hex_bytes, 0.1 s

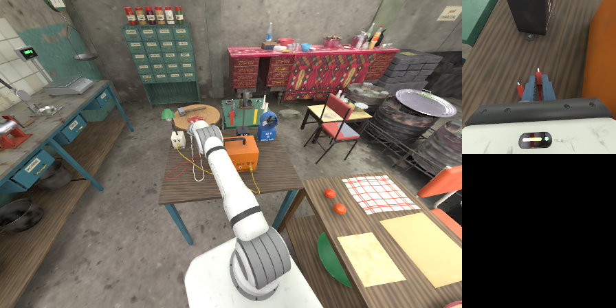R -84 722 830, 61 74 29, 43 0 -90, 12. Base. Camera 757, 0 70 71, 100 0 0

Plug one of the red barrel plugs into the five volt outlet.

7E175379586A83F75FFFF800800800
